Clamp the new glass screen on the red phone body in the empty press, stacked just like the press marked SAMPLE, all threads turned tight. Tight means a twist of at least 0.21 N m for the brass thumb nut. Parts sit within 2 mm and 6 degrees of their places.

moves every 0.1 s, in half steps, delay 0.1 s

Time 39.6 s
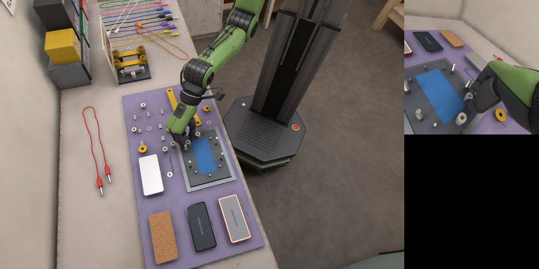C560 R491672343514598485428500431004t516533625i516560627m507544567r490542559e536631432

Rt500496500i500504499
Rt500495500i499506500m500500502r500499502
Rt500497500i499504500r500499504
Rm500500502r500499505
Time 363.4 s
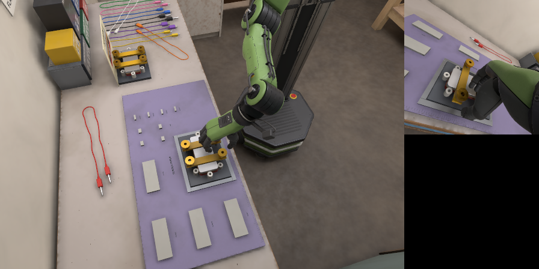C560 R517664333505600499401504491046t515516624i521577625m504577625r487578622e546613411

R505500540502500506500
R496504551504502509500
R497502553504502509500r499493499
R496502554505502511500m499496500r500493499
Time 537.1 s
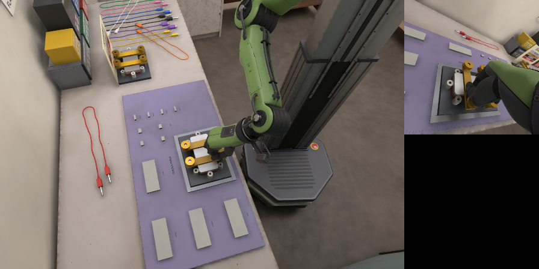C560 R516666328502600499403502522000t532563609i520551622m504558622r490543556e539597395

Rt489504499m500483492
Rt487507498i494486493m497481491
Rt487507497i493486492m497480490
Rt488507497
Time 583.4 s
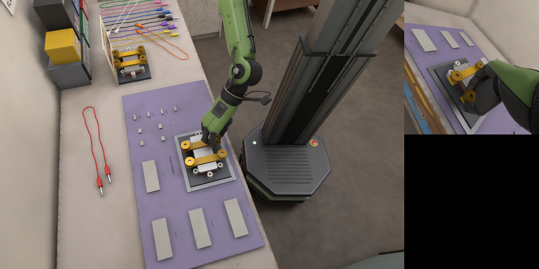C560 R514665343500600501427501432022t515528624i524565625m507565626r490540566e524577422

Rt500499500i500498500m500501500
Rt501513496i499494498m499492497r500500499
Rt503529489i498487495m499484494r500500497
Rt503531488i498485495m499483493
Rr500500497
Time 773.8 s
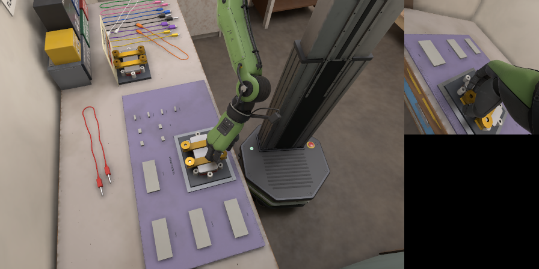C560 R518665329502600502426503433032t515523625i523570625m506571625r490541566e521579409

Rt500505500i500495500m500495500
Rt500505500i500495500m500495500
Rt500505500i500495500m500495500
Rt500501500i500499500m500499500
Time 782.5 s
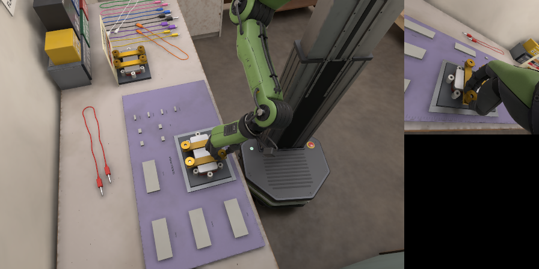C560 R518665329503600500401503510013t505533622i528557624m511565625r490543556e534596398

Rt500498500i500502500m499501500
Rt501497500i501504500m500503500
Rt502497500i501504500m500504500
Rt507489501i499514501m500510500r500498504
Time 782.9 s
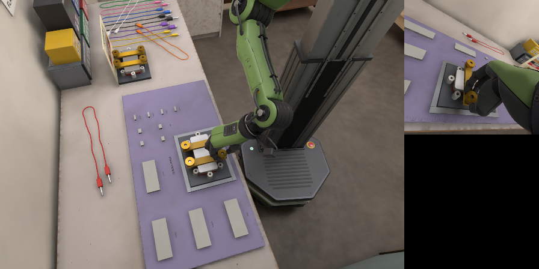C560 R518665328503600500401503510018t503530623i528559624m507567625r490543556e534596397

Rt508491501i497513501m500507500r500497506
Rt508494501i497509501m500502500r500497507
Ri497502500m500497500r500499506
Rt503500501i498500500r500500504
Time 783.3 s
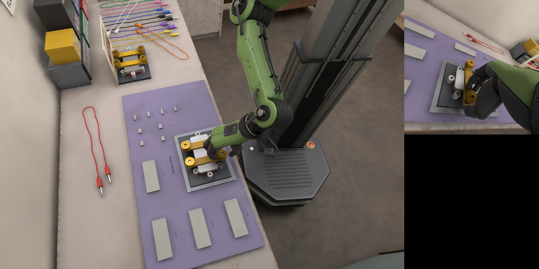C560 R518665328503600500401503511037t512521624i526572625m507575625r490540561e534596397

Ri498500500
Rr500500501
Rr500500501
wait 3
R500500500
hold
hold
R500492500
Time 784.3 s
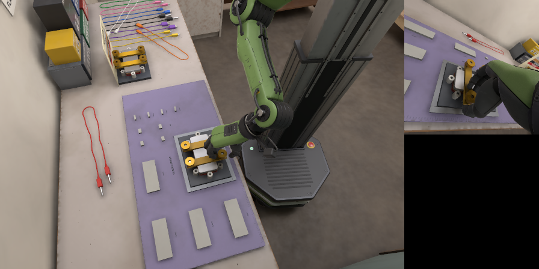C560 R518665328503600500401503511036t514521625i524573625m507572625r490540566e534596397

R500482500499498503500
R500466500501496504500
R503458501499496506500
R501470502501498504500
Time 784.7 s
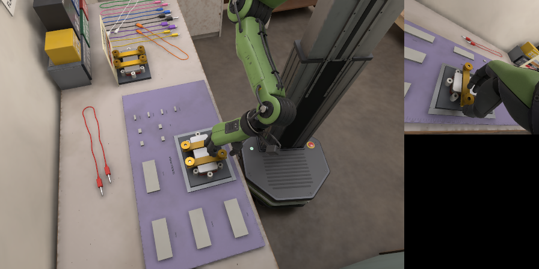C560 R518660328500600500400500509036t514521625i524573625m507572625r490540566e533595398

hold
hold
hold
hold
B499500499
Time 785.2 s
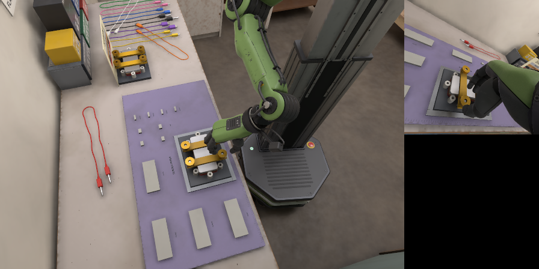C560 R518658329499600500400499509036t514521625i524573625m507572625r490540566e531594398

B492500495
B482500488
R501498504 B477500485
B483500488
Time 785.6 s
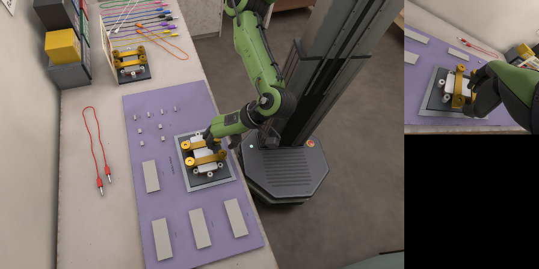C560 R517658334499600501401499511036t514521625i524573625m507572625r490540566e531594403

hold
hold
hold
hold
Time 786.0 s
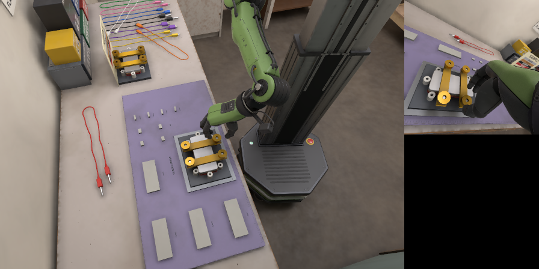C560 R515658340499600500401499512036t514521625i524573625m507572625r490540566e531594409

hold
hold
hold
hold
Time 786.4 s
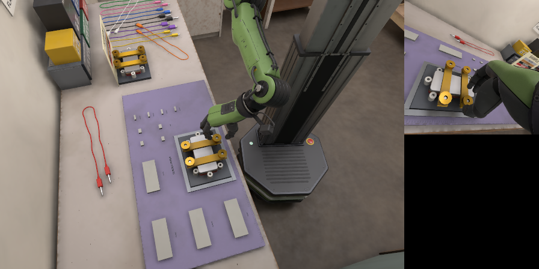C560 R515657340499600500401499512036t514521625i524573625m507572625r490540566e531594409

hold
hold
R499500503500494500500
R499500503500488500500
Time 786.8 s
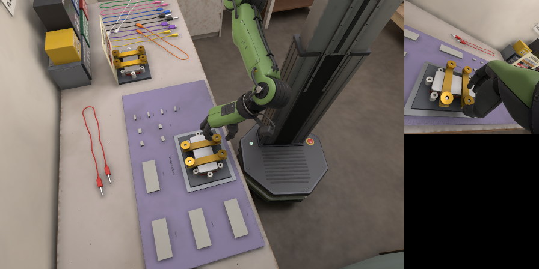C560 R515658340499600500401499512036t514521625i524573625m507572625r490540566e531594409

R499500503500482500500
R499502503500476500500
R499502503499470498500
R501502504499466498500
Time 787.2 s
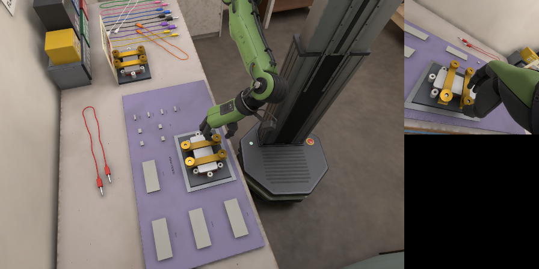C560 R515658340499600500400499497036t514521625i524573625m507572625r490540566e529591412

R499502506500462500500
R499504506502462499500
R499504503500462500500
R499504503499464498500
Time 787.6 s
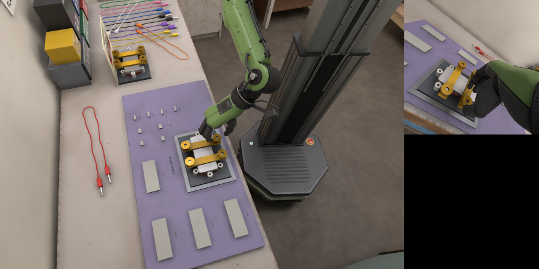C560 R515658341500600501404500471036t514521625i524573625m507572625r490540566e524585416

R499504506499464498500
R499504506502464499500
R501504504502464499500
R499504503501464497500
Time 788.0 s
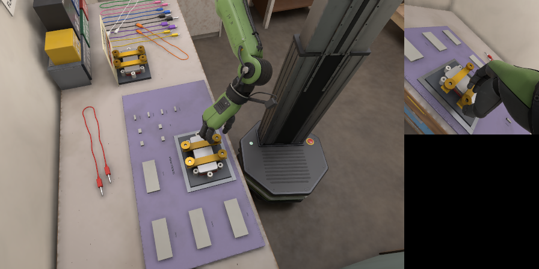C560 R515659342500600501415501447036t514521625i524573625m507572625r490540566e519577419

R498504504501470497500
R499504503502476499500
R501502502
R500500500500496500500
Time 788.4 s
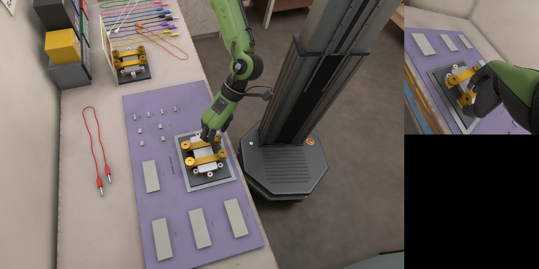C560 R514660343501600502428502431036t514521625i524573625m507572625r490540566e515571419

hold
hold
R500506500
R500514500
R503522501502500499500
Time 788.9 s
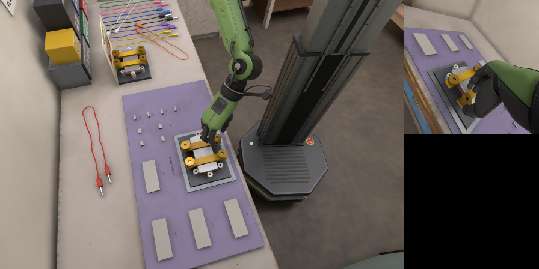C560 R514660343501600502428502431036t514521625i524573625m507572625r490540566e515571419

R503524501
R502516499
hold
R499500498
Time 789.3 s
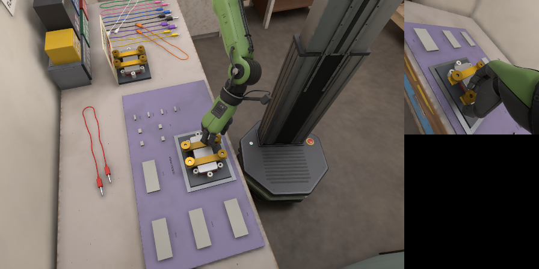C560 R515665343502600503428503431036t514521625i524573625m507572625r490540566e518576421

hold
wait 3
Rt501505500i500496500m500495500
Rt501506500
Ri500496500m500495500
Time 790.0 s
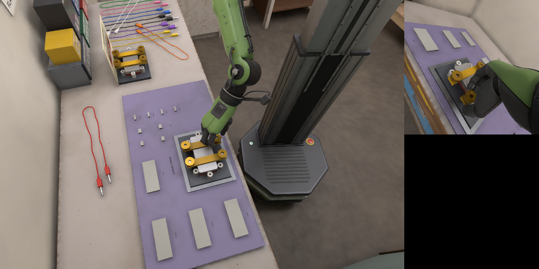C560 R514665343502600503428503431034t515522625i524572625m507571625r490540566e518576420

Rt500505500i500496500m500495500
Rt500505500i500496500m500495500
Ri500496500m500499500
Rt500500499i500495500
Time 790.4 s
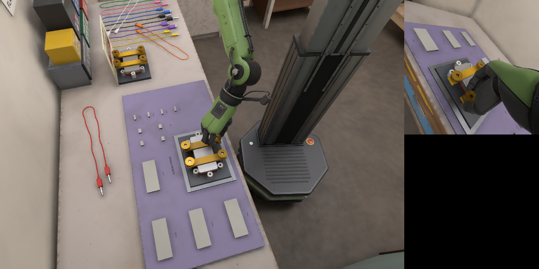C560 R514665343502600502428503431023t515528625i524566625m507566626r490540566e518576420

Rt500503499i499500500m500497499
Rt501519494i499493498m499489496r500500498
Rt503532488i498487495m499483493r500500497
Rt504533487i498485495m499484493
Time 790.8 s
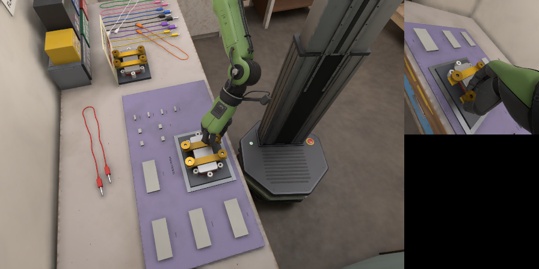C560 R514665343502600503428503431021t515529624i524565625m507565626r490540566e518576420

Rm499484493r500500497
Rr500500497
hold
Rt505536484i497483494m500483492r500500497
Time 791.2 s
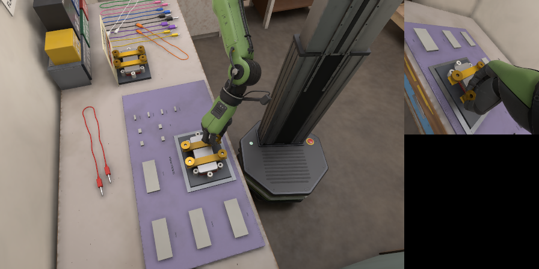C560 R515665343502600502428503431018t515530624i524564625m506563625r490541562e518576420

R500500500499504498500t506541479i497480492m500480490
R500498500499530498500t506542478m499479489r500501497
R502498496500560500500t505537483i497483494m498482492
R504500495500576500500t506540479i496481492m497480490r500501498
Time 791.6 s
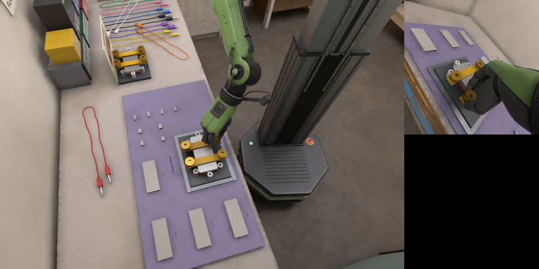C560 R514665343503600502423503436018t514531624i525564625m508563625r490541559e519577420

R501500494500580500500t510542478m500480490r500501498
R498500497501580502500t514541478m500478489
R499498498502574503500t518541479i496484494r500501499
R502498499501548502500t520541478i496486494m497477488
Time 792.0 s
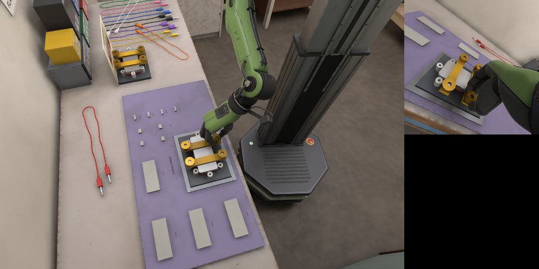C560 R514665342503600500401503485014t504532623i525559624m508564625r490542556e528590415

Rt523541478
Rt526541478m496476487
R502498499500502500500t519531487i497488495m504485492
Rt507511498i498495499m502495498
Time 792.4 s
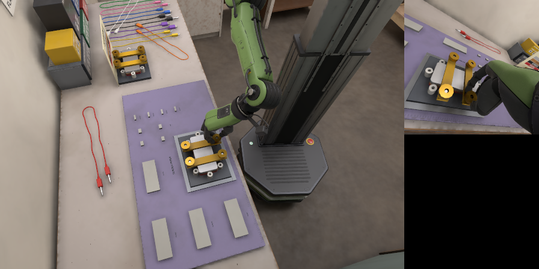C560 R514665342502600500400502506011t502534622i525560624m501560624r490543556e531593412

Rt498499500i499499500m499502501
Rt498498500i499501500m499504501
Rt499497499i500502499m500504500
Rt501497500i500504500m500504500
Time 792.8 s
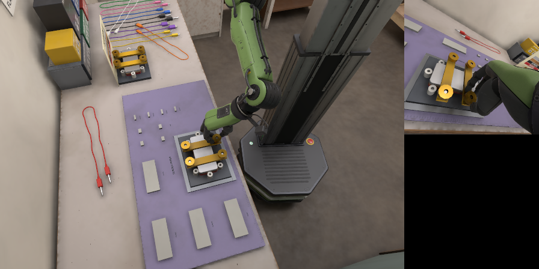C560 R514665342502600500400502506016t501531622i526561624m503563625r490543556e531593412

Rt508489501i500511501m501511500r500498504
Rt511490502i499511501m502511500r500497506
Rt510494502i498506501m503505500r500498508
Rt507499501m502499500
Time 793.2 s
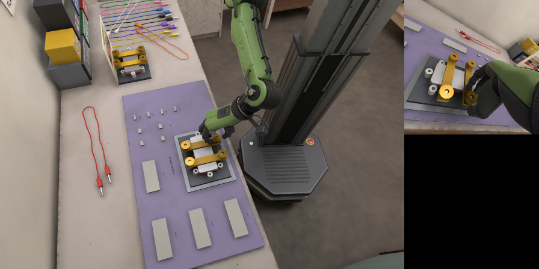C560 R514665342502600500400502507035t507522623i525571625m504573625r490541559e532594411

Rr500500504
hold
Rt501500500
Rt501500500r500500501
hold
R500498500
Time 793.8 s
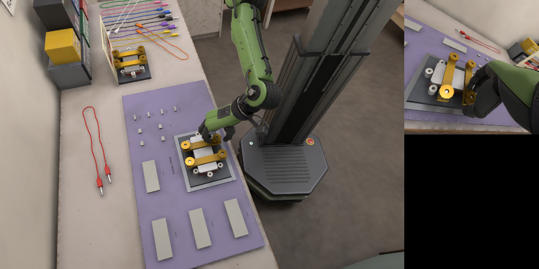C560 R514665342502600500400502507036t514521624i524572625m506572625r490540566e532594411

R500492500
R500482500499500503500t500496500i500505500m500505500
R504466502501498504500t500487500i500513500m500513500
R510452508499496506500t500484500i500516500m500516500
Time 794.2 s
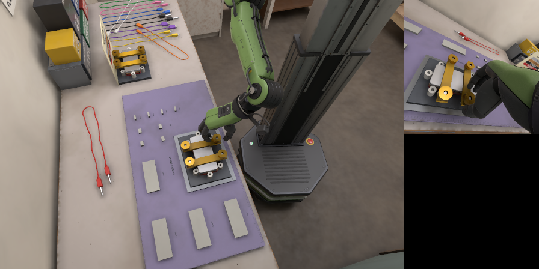C560 R514662342501600500400501507040t515519624i524575625m506575625r490540566e531593411

R524438520500496507500i500512500
R537430533
R538438535501498504500
R532454529
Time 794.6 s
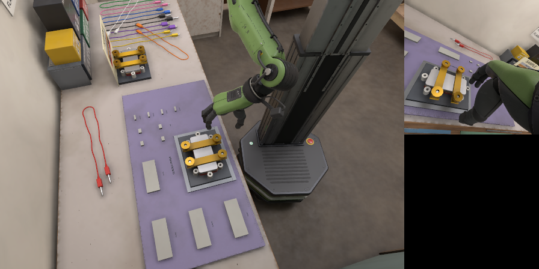C560 R520649347497600500400497504069t515505624i524589625m506589625r490540566e527588415

R518476516
hold
hold
hold
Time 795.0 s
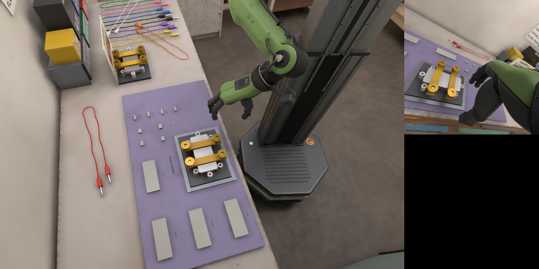C560 R523645350496600500400496504069t515505624i524589625m506589625r490540566e525585418

hold
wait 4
R500498500
hold
hold
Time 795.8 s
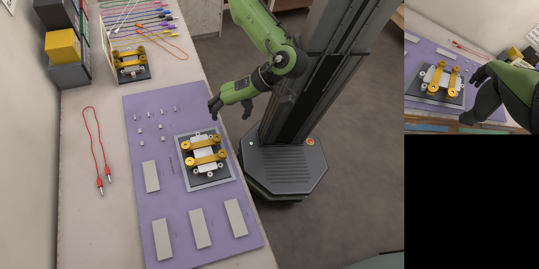C560 R523645350496600500400496504069t515505624i524589625m506589625r490540566e525585418

hold
hold
hold
hold
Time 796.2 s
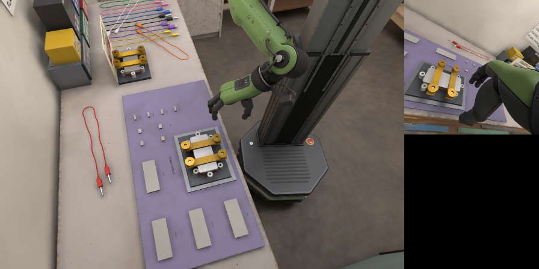C560 R523645350496600500400496504069t515505624i524589625m506589625r490540566e525585418

hold
hold
hold
hold
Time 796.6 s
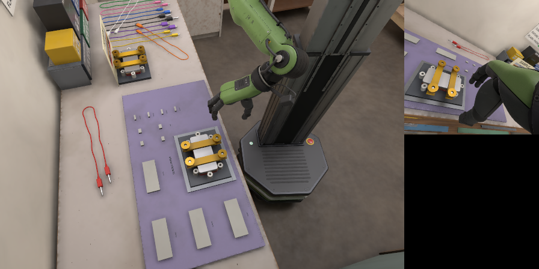C560 R523645350496600500400496504069t515505624i524589625m506589625r490540566e525585418

done
